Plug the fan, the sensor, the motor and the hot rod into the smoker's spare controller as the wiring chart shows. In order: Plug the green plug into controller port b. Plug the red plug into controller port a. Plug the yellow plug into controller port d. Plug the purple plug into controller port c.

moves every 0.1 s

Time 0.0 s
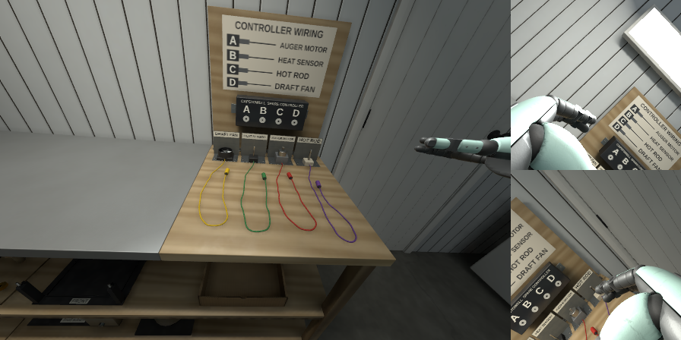C531 R565517308427512567567525570081t513490603i518589604m503590605e634555244 L426517282584486552554510416081t513510603i518411604m503411605e372578197 E485513

R500499499 L500499499
R500496498 L500496498
R501490497e500492499 L501490497e500489495
R501484496501500500500e501485496 L501484496501500500500e501480491
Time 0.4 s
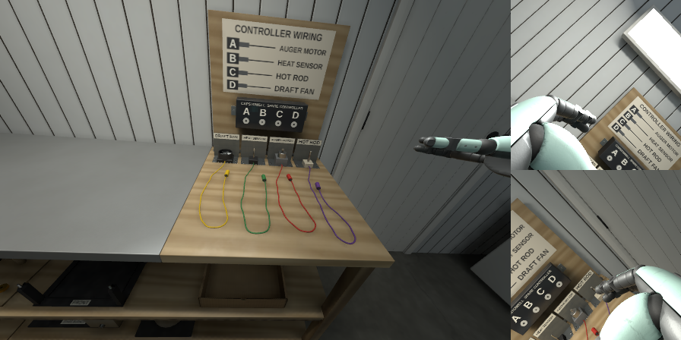C530 R565517309426512567567525570081t513490603i518589604m503590605e634556245 L426517283584485552554510416081t513510603i518411604m503411605e371579197 E485513

R501479495e502478492 L501479495e502474490
R501476496e502474493 L501475496e501471492
R501471498e501469493 L500471498e500466493
R501474500500500500500e501470493 L500474500500500500500e501469494
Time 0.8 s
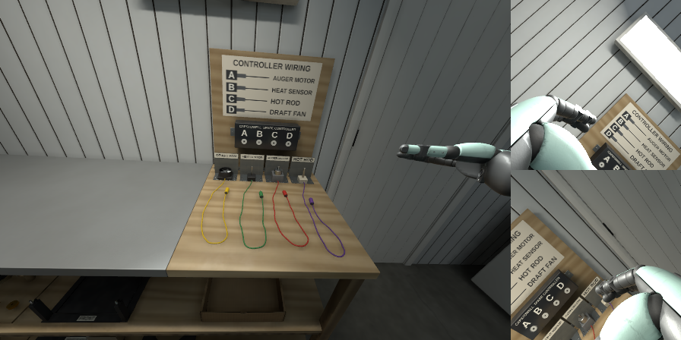C527 R563520316426511566567524570081t513490603i518589604m503590605e633558251 L424519289584485552554511417081t513510603i518411604m503411605e370578201 E485513

R500476500e502472493 L499477500e502473495
R500477499e502473493 L500478499e502475495
R500478498e501474494 L500479499e502476496
R500479499e501474494 L500478499e502476497
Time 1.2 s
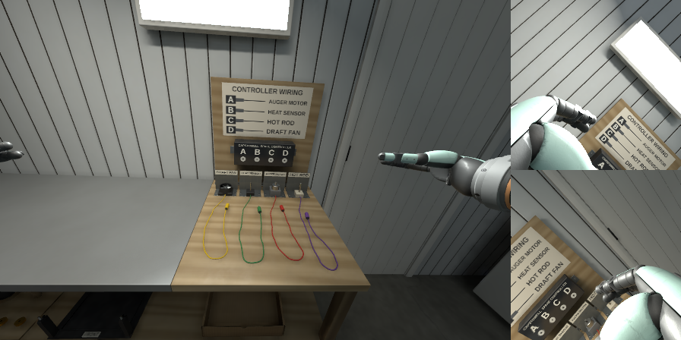C524 R561523323426511566566524571081t513490603i518589604m503590605e631559256 L422522297584485553554511417081t513510603i518411604m503411605e369580205 E485513

R500479500e501474493 L500478499e502476497
R500481499e502476493 L500481499e502478496
R500481499e501476494 L500481500e502479497
R501479500e501475495 L500479500e502477498
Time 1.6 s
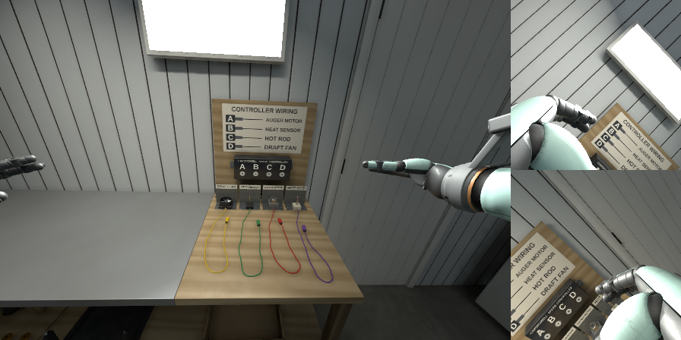C521 R559526330426511566566524571081t513490603i518589604m503590605e630559259 L421525303584485553555511417081t513510603i518411604m503411605e368581210 E485513

R501478500e501474495 L500479500e502477497
R500479499e501473495 L499480500e502477497
R500480499e501474496 L499480500e502477498
R500481500499500500500e501475496 L500481500e502478498
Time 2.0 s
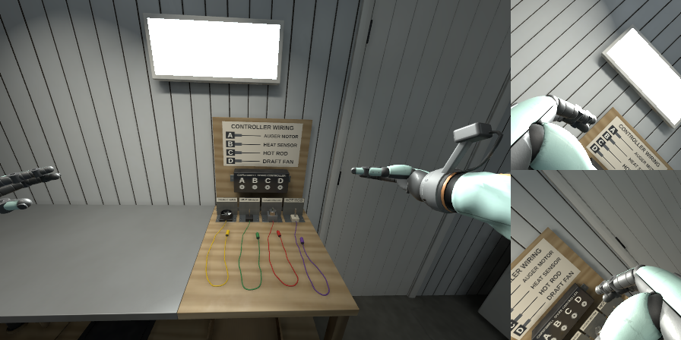C519 R558528336426511566566524571081t513490603i518589604m503590605e629559263 L419528309584485553555511417081t513510603i518411604m503411605e368582214 E485513

R500484501e501477496 L500484500499500500500e503482498
R500490501e501484497 L500490500e502487498
R500496500e500494500 L500496500e501494499
hold
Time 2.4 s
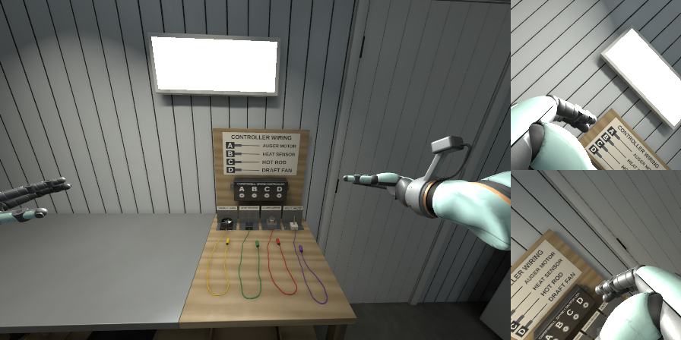C517 R557532340425512566566525571081t513490603i518589604m503590605e629559265 L418531312584485553555511417081t513510603i518411604m503411605e368583216 E485513

hold
hold
hold
hold
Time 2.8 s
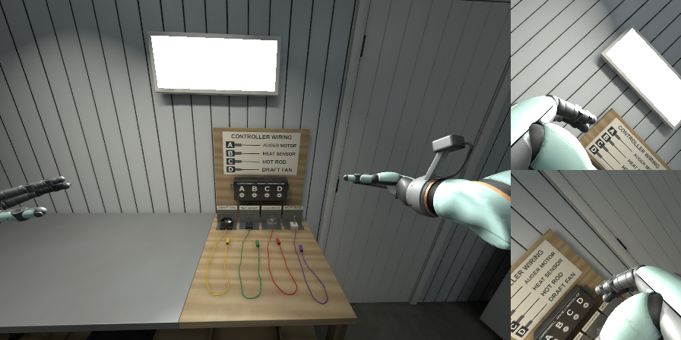C518 R557531340426512566566525571081t513490603i518589604m503590605e629558265 L418531312583485553555510417081t513510603i518411604m503411605e368583216 E485513

B502499495
B507498484
B513497472
B518496462
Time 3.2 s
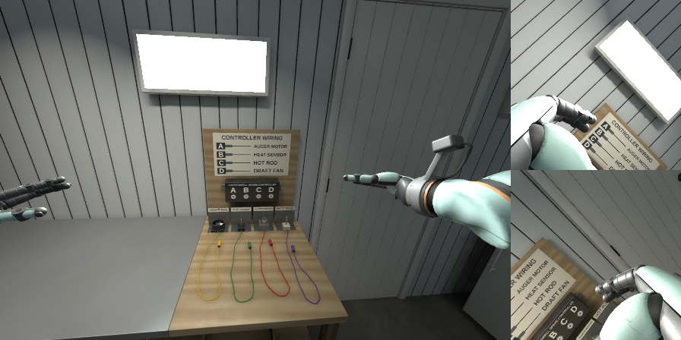C517 R557531340426511566566525571081t513490603i518589604m503590605e628559267 L418531312583485553555511417081t513510603i518411604m503411605e368583214 E485513

B523494452
B527493442
B530492435
B532491430
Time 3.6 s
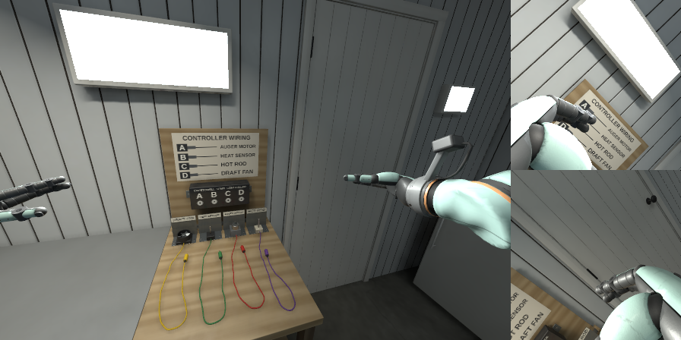C518 R557531340426512566566525571081t513490603i518589604m503590605e628558267 L418531312583485553555510417081t513510603i518411604m503411605e369583210 E485513

B534490426
B535489424
B535489424
B534490426
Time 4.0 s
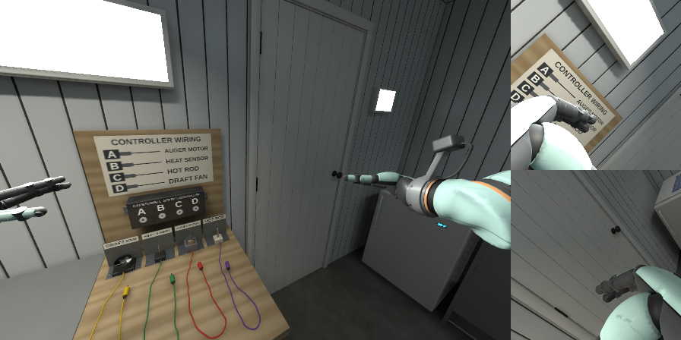C518 R557531340426512566566525571081t513490603i518589604m503590605e628558266 L418531312584485553555510417081t513510603i518411604m503411605e368583210 E485513

B532491430
B529492436
B526493444
B522494453
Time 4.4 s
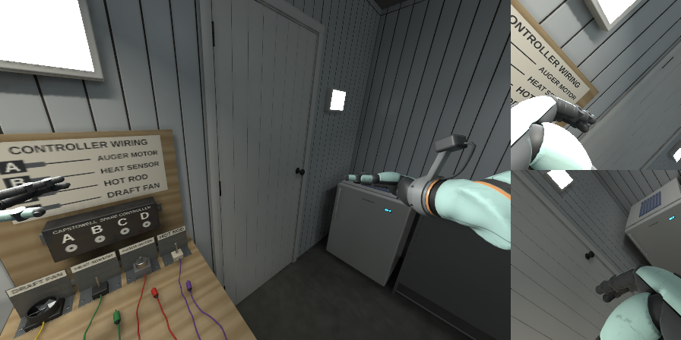C518 R557531339425512566566525571081t513490603i518589604m503590605e628559265 L418531312584485553555510417081t513510603i518411604m503411605e368583211 E485513

B517496464
B511497475
B506498486
hold
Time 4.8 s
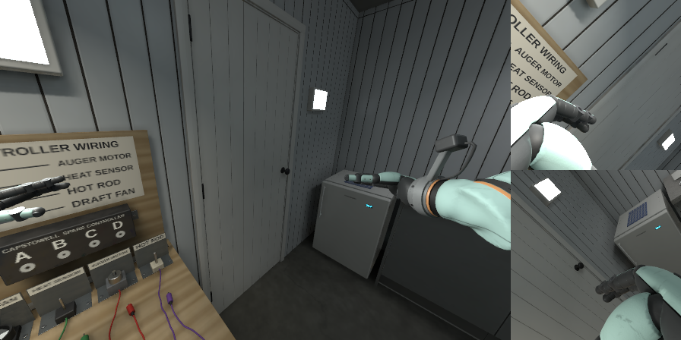C518 R557531339425512566566525571081t513490603i518589604m503590605e629559264 L418531312584486553555510417081t513510603i518411604m503411605e368583214 E485513

hold
hold
hold
hold
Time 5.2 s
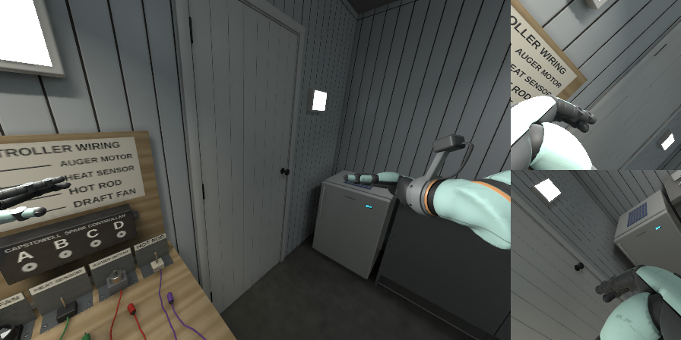C518 R557531340426512566566525571081t513490603i518589604m503590605e629558265 L418531312584485553555511417081t513510603i518411604m503411605e368583216 E485513

hold
hold
hold
E502501
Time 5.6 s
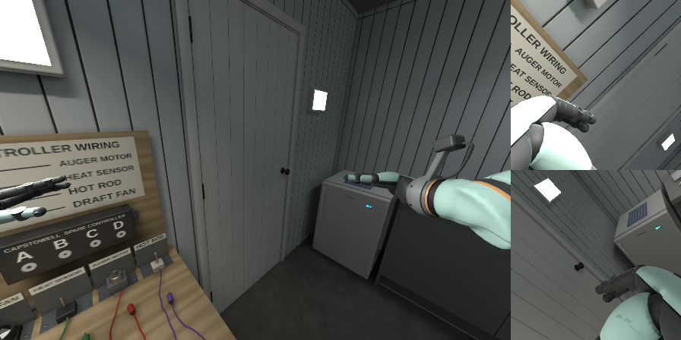C518 R557531340426512566566525571081t513490603i518589604m503590605e629558265 L418531312584485553555511417081t513510603i518411604m503411605e368583216 E485513

E517508
E545522
E579538
E609551
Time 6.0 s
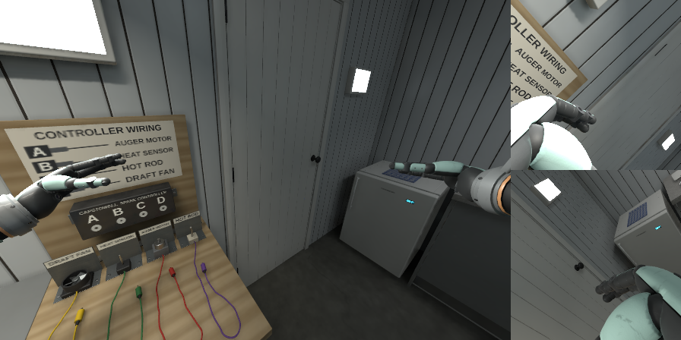C524 R580529325442512580580525555081t513490603i518589604m503590605e634556236 L439528328593485534535511407081t513510603i518411604m503411605e369580245 E498519

E626559
E628560
E614554
E586541
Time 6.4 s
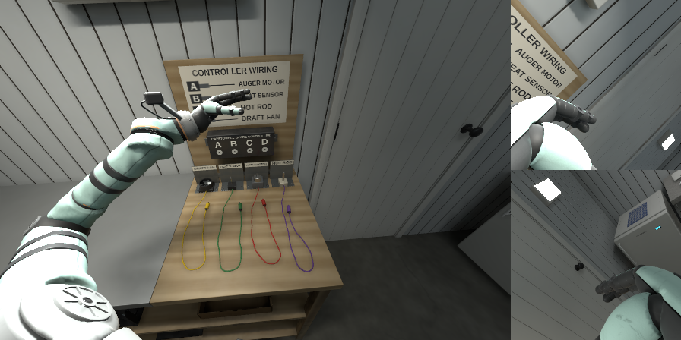C538 R619523272491512599597525506081t513490603i518589604m503590605e621550168 L499523347597485482483511402081t513510603i518411604m503411605e396575310 E528533

E551524
hold
hold
hold
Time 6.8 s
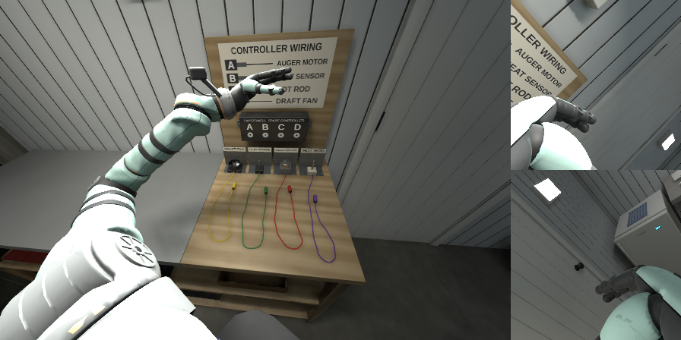C541 R624522257503512599597525494081t513490603i518589604m503590605e612549154 L514522346594485470471511405081t513510603i518411604m503411605e408574323 E536537

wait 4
Li499500500m500507500
Li497500500m500525495
Li496500500m501545478
Li496500500m502544461
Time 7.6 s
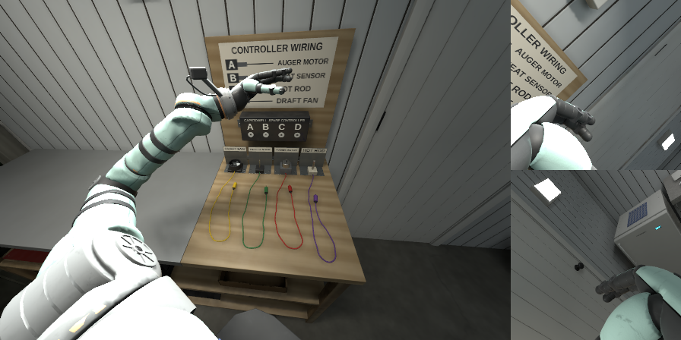C541 R624522257503512599597525494081t513490603i518589604m503590605e612549154 L514522346594485470471511405074t513510603i515411604m504436600e408574323 E536537

Lm501528463
Lm500510478
Lm501502494
Lm500501497
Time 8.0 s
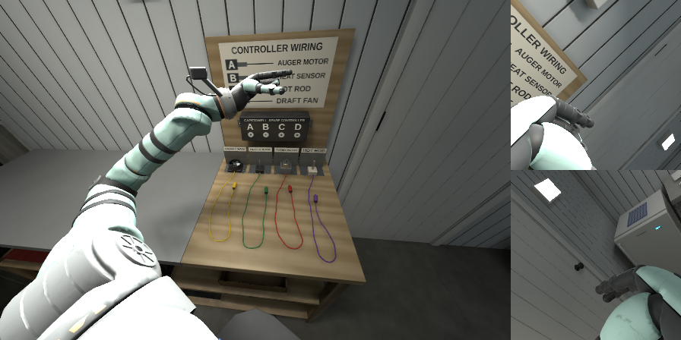C541 R624522257503512599597525494081t513490603i518589604m503590605e612549154 L514522346594485470471511405060t513511603i513412604m505463565e408574323 E536537

Lm500500498
L500502500502499502500m500500498
L502510502507497505500e500503499
L504520505513495510500e502508499
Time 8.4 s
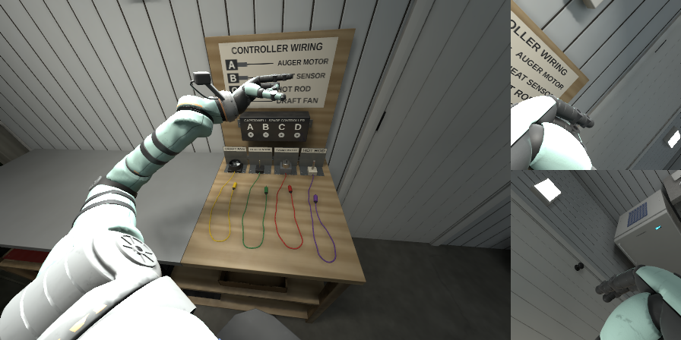C541 R624522257503512599597525494081t513490603i518589604m503590605e612549154 L515526347596493472473516405060t513511603i513412604m505463563e408574323 E536537

L505530508519493516500e503510499
L506541510525492522500e503511498
L506550511530492527500e502513496
L504557511534493532500e503514495
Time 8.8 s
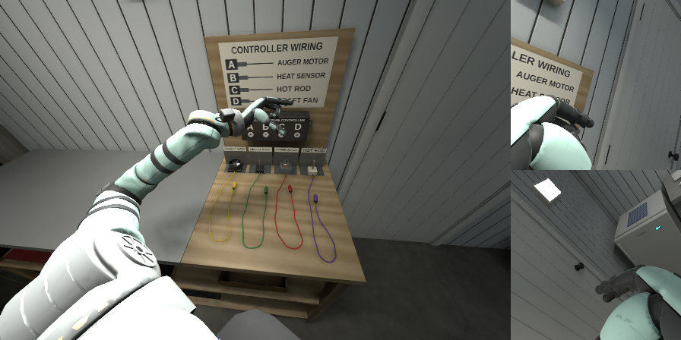C541 R624522257503512599597525494081t513490603i518589604m503590605e612549154 L518547353593535489473545415060t513511603i513412604m505463563e409579322 E536537

L500563511537496537500e503515495
L497566510539499540500e503516494
L493566509539503542500e504516494
L490563507537507543500e504515493
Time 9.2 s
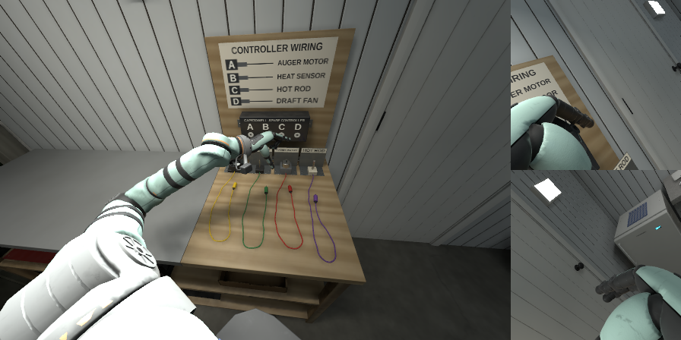C541 R624522257503512599597525494081t513490603i518589604m503590605e612549154 L515578359557579525439560449060t513511603i513412604m505463563e410587319 E536537

L487559505535510543500e504515493
L485551503533512541500e504514493
L486543501529514538500e504513494
L487535499524514534500e504510495
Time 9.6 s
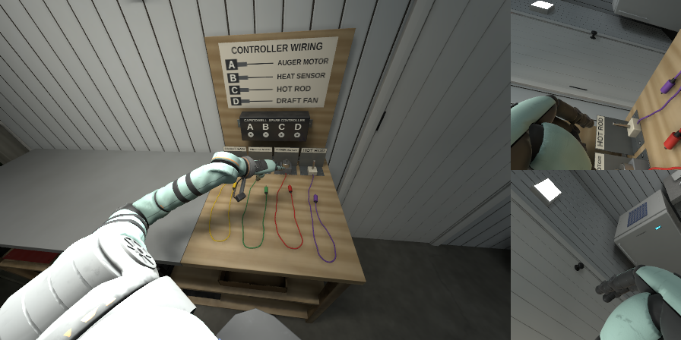C541 R624522257503512599597525494081t513490603i518589604m503590605e612549154 L508601361516580558405528488060t513511603i513412604m505463563e412594315 E536537

L489528499519512528500e503508495
L492520498514510521500e503507496
L494512498509507514500e502505498
L497505499504504508500e502503500
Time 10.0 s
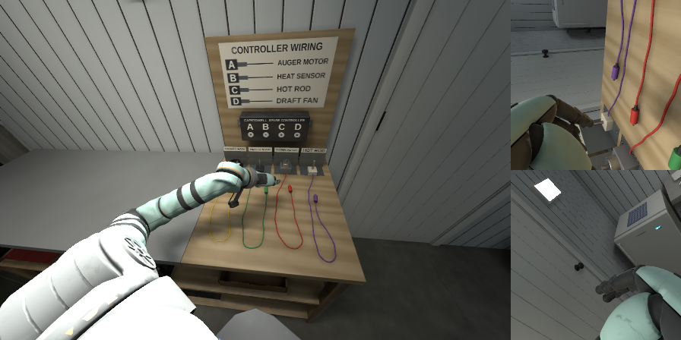C541 R624522257503512599597525494081t513490603i518589604m503590605e612549154 L504609361504570571400501504060t513511603i513412604m505463563e413597313 E536537

Le501501500
L499498499500500500500
L499499499
hold
hold
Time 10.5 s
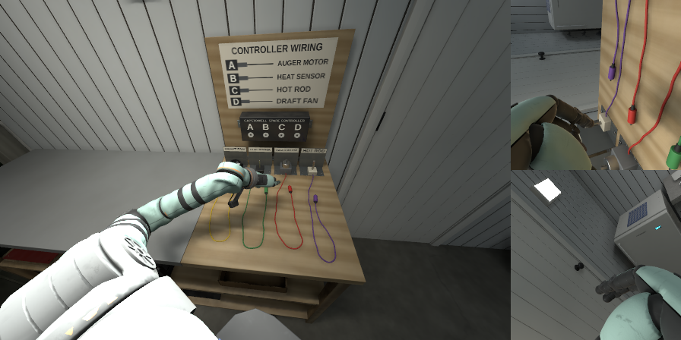C541 R624522257503512599597525494081t513490603i518589604m503590605e612550154 L504609361503570571400500504060t513511603i513412604m505463563e413598313 E536537

hold
L499497499
hold
hold
hold
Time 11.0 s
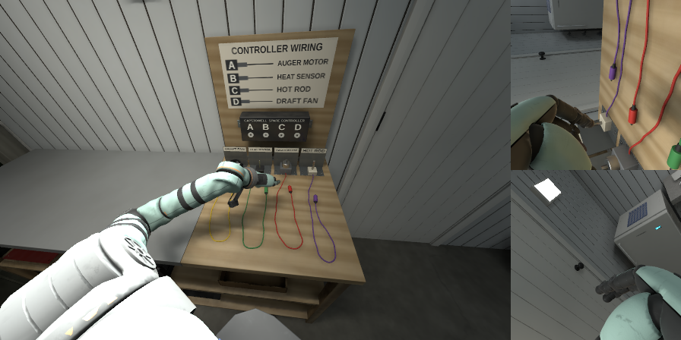C541 R624522257503512599597525494081t513490603i518589604m503590605e612550154 L504609361503570571400500504060t513511603i513412604m505463563e413598313 E536537

L499509504t500496501i500504501
L500521510t500490501i500510501
L500528513t500489501i500512501
L500530514t500487500i500509499
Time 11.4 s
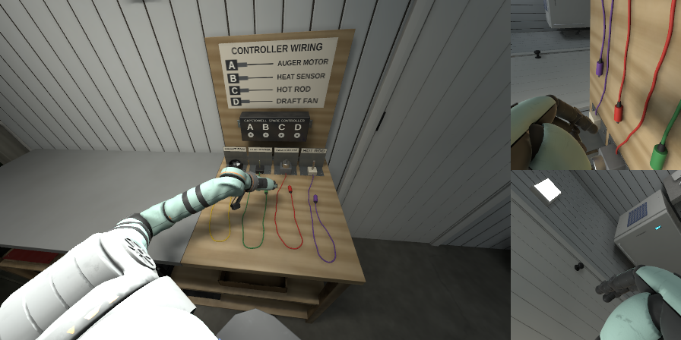C541 R624522257503512599597525494081t513490603i518589604m503590605e612549154 L505619366503570571400500504045t513501605i513424606m505463563e414600311 E536537

L500525512t500488500i500508499
L500518508t500488500i500510500
L499509504t500487500i500512500
Lt500496500i500504500m500500499
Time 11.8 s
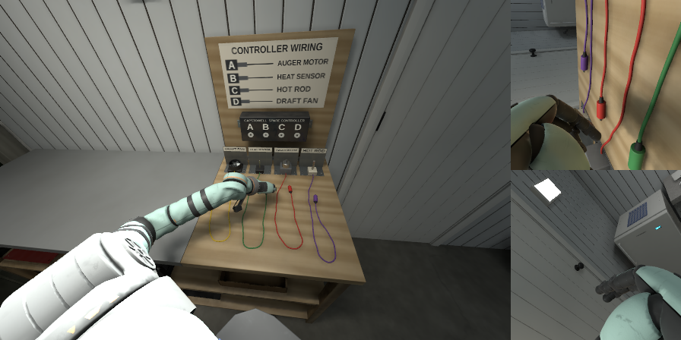C541 R624522257503512599597525494081t513490603i518589604m503590605e612549154 L505626369503570571400500504025t513487605i513436605m505463563e415603310 E536537

Lt500501500i500501500m500500499
Lt500498500i500503500m500501500
Lm500500501
Lt500496500
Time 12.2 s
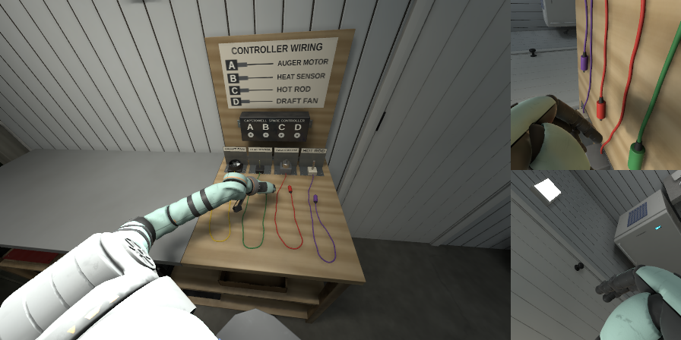C541 R624522257503512599597525494081t513490603i518589604m503590605e612550154 L505626369503570571400500504021t513485605i513438605m505464562e415603310 E536537

Li500503500
L500500500t500494499i500507499m500500498
L500506503t500495500i500503500m500500499
L500512507501501500500t500497500i500503500
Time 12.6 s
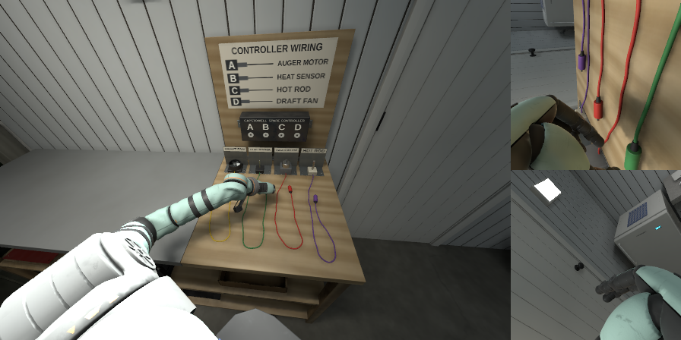C541 R624522257503512599597525494081t513490603i518589604m503590605e612550154 L505628371503570571400500505014t513480604i513443605m505464561e416603310 E536537

L499515508t500494499i500506499m500500499
L499514508t499500500i500501500m500500501
L500511506i500498500
L500507503t500502501
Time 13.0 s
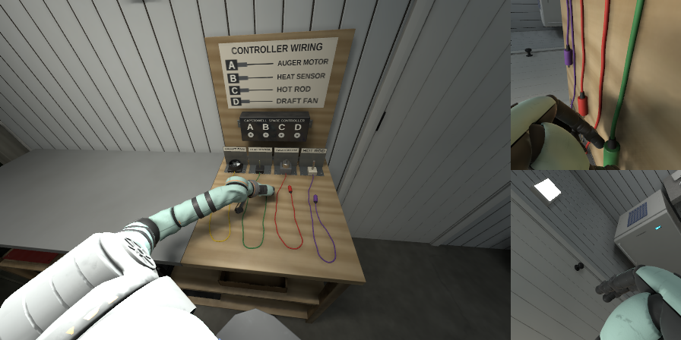C541 R624522257503512599597525494081t513490603i518589604m503590605e612549154 L505634374504570572400500505013t512479604i513443605m505464562e417604310 E536537

L500504502
L499502501
hold
hold
Lt500497500
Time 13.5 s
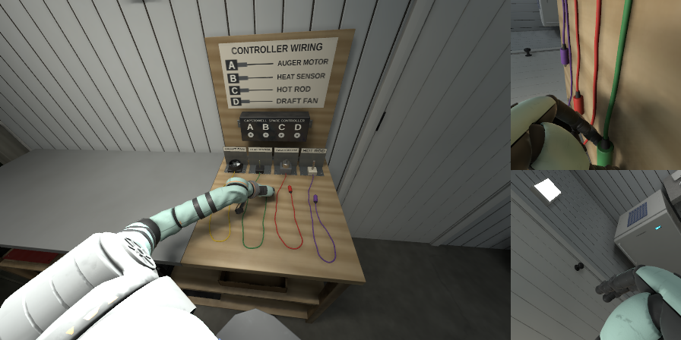C541 R624522257503512599597525494081t513490603i518589604m503590605e612550154 L505636374504569572400500505014t513480605i513442605m505464562e417604310 E536537

Lt500493500i500504500
hold
Lt500494499i500504500
Lt500494499i500504500
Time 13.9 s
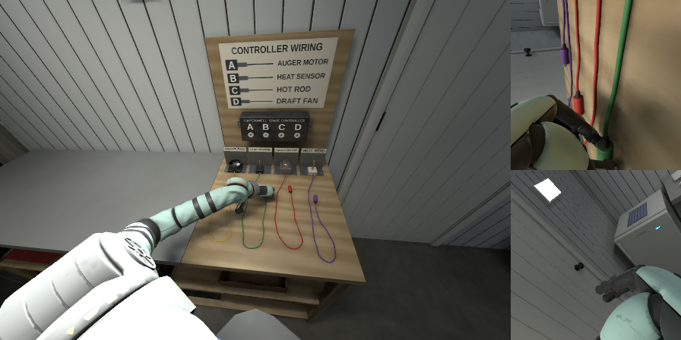C541 R624522257503512599597525494081t513490603i518589604m503590605e612550154 L505636374504569572400500505006t513473605i513445605m505464562e417604310 E536537

Lt500495500i500504500
Lt500499500i500501500
Lt500496498i500505498m500500499
Lt501492497i501509497m500500497
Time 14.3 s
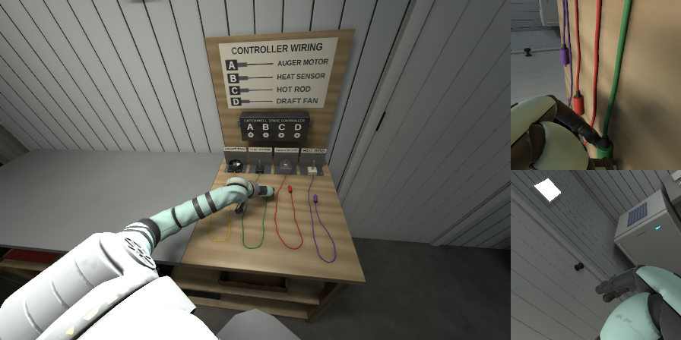C541 R624522257503512599597525494081t513490603i518589604m503590605e612549154 L505636374504569572400500505004t513472604i513447605m505464562e417604310 E536537

Lt501490496i501510496
Lt501490497i502510497m500500497
L500492500m500500497
L500481500
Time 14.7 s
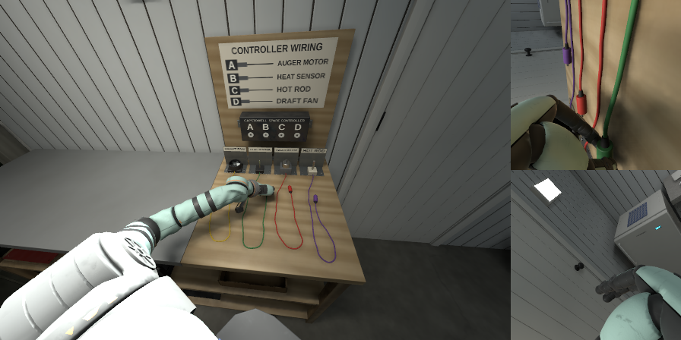C541 R624522257503512599597525494081t513490603i518589604m503590605e612550154 L505633375504569572400500505003t513471604i514447605m505463558e417604310 E536537

L499470499m500500497e497491508
L499460499e496486512
L499454500499501500500e496480516
L499451501499502500500m500500498
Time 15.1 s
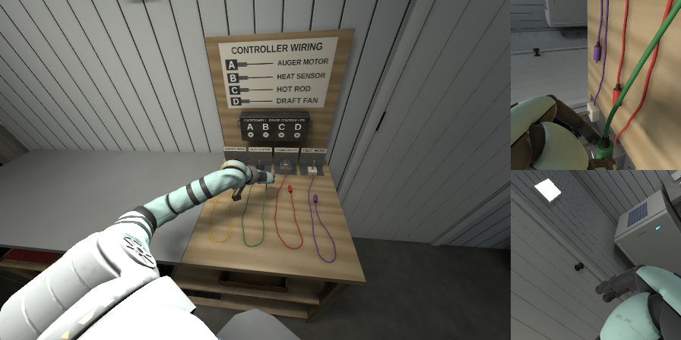C541 R624522257503511599597525494081t513490603i518589604m503590605e612549154 L505616375504570571400500506003t513471604i514447605m505463556e416597315 E536537

L499450503
L499451506500501500500
L499455515500502500500m500499498
L499463525
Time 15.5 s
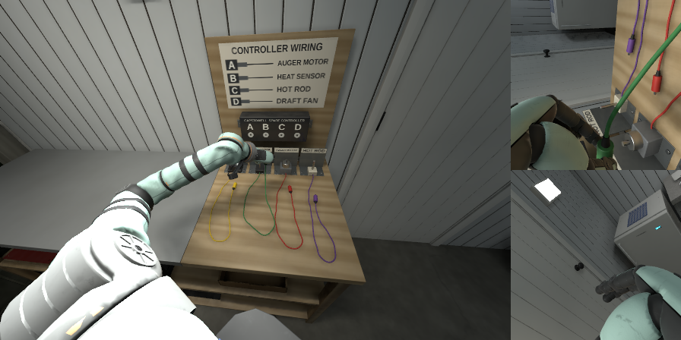C541 R624522257503511599597525494081t513490603i518589604m503590605e612549154 L505596380506570571400500509003t513471604i514447605m505463554e415584324 E536537

L498477536499502500500e512486515
L498493544
L500502545
L501504543
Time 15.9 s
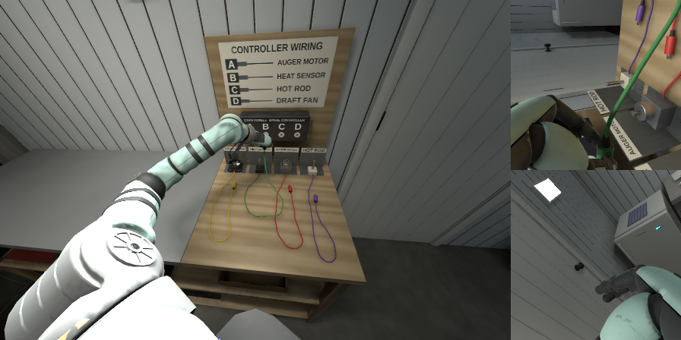C541 R624522257503512599597525494081t513490603i518589604m503590605e612549154 L505593398507571570401500510004t513471604i514447605m505462553e422580330 E536537

L501503535
L501501525501501500500
L501500514
L500500505
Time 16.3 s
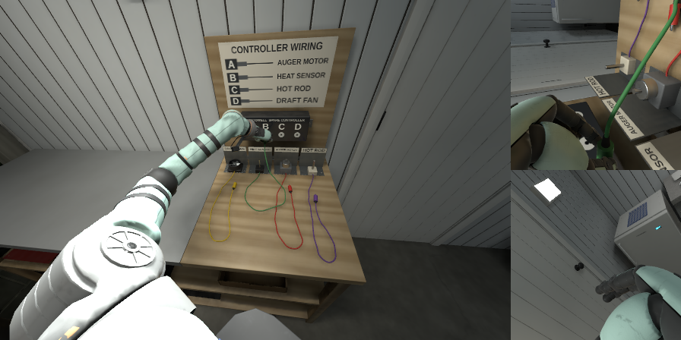C541 R624522257503512599597525494081t513490603i518589604m503590605e612549154 L506594408508571570401500511004t513471604i514447605m505462553e429579333 E536537

hold
hold
hold
hold
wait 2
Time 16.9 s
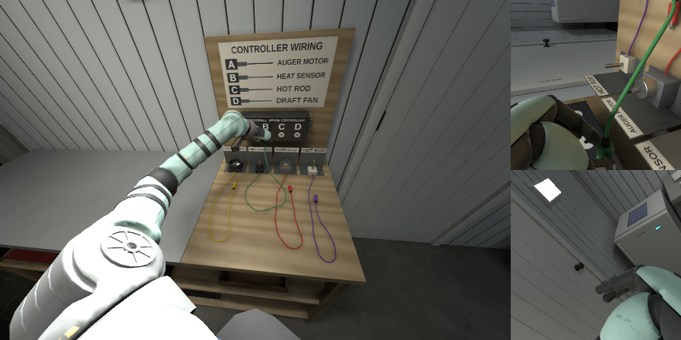C541 R624522257503512599597525494081t513490603i518589604m503590605e612549154 L506594409508571570401500511004t513471604i514447605m505462553e430579333 E536537

hold
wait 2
L500499505499499500500
L501499511498499500500
L501499512
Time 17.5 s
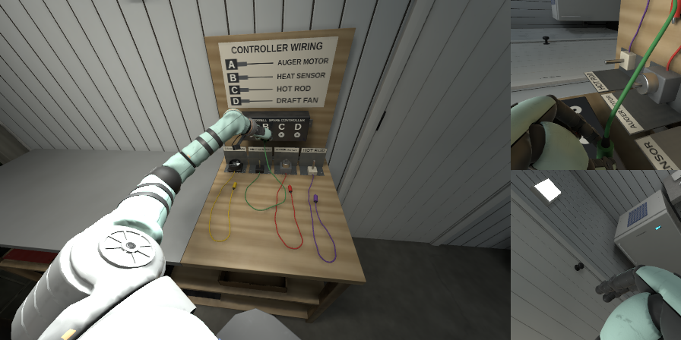C541 R624522257503512599597525494081t513490603i518589604m503590605e612549154 L506595412507572569401500510004t513471604i514447605m505462553e432579334 E536537

L501499511
L500498508
L500498506
L499498504t502490497
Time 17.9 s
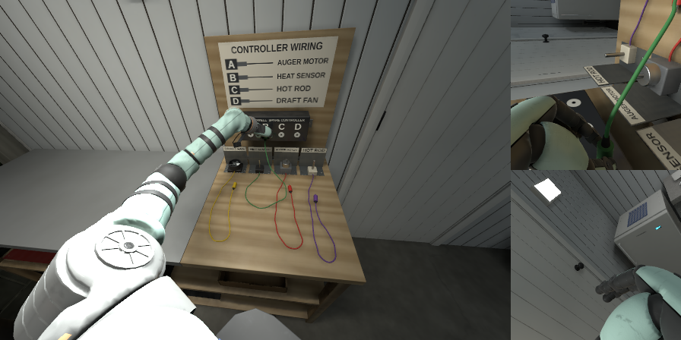C541 R624522257503512599597525494081t513490603i518589604m503590605e612549154 L507595416507572569401500510004t513471604i514447605m505462553e435578335 E536537

L499498503
L500498502
hold
hold
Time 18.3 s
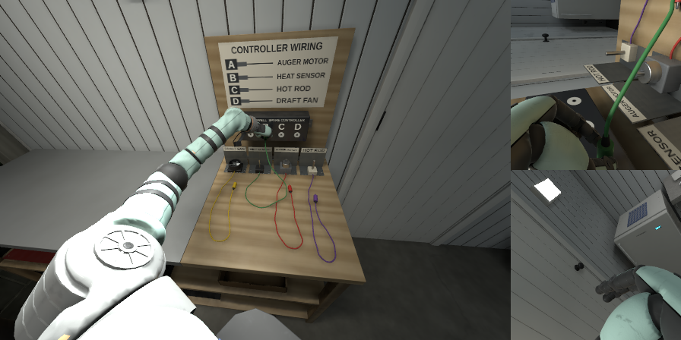C541 R624522257503511599597525494081t513490603i518589604m503590605e612549154 L507595417507572569401500510004t514471604i514447605m505462553e436578336 E536537

hold
L499499502t501488496i501512496
L499499503t502481492i502519492
L499499504t502478491i503522491
L498500504
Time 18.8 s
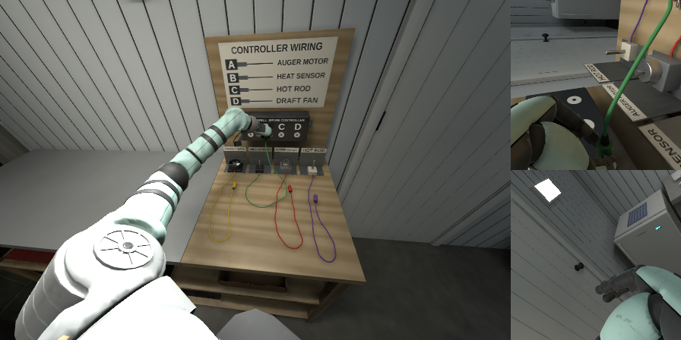C541 R624522257503511599597525494081t513490603i518589604m503590605e612549154 L507595418507572569401500511002t514470604i513448605m505462553e437578336 E536537

L498500505
L498499505
L498499504
L498500505
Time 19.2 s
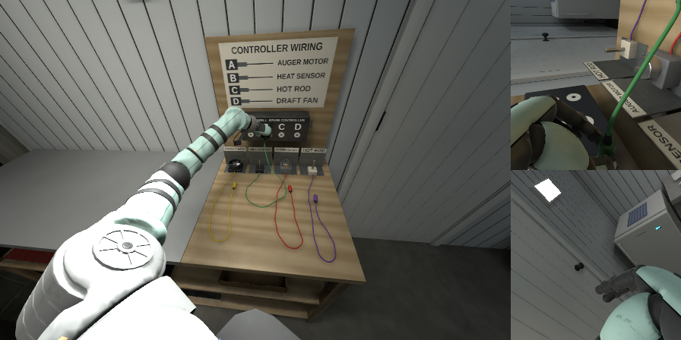C540 R624522257503511599597525494081t513490603i518589604m503590605e612549154 L507595419507572569401500511002t515470604i516448605m505462553e439577337 E536537

L498500506
L498500507
L498500508
L498501508
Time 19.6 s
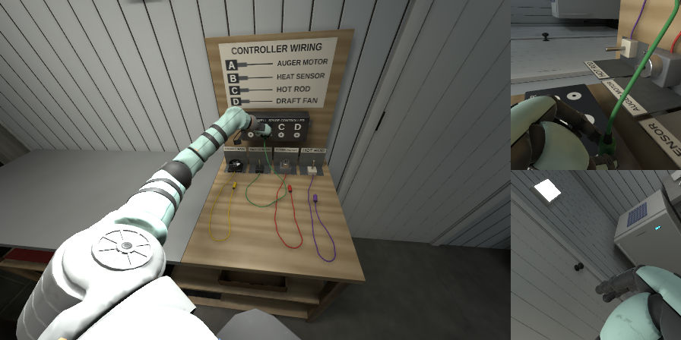C540 R624522257503511599597525494081t513490603i518589604m503590605e612549155 L507594420507572569401500511002t515470604i516448605m505462553e440577338 E536537

hold
L497501505
hold
hold
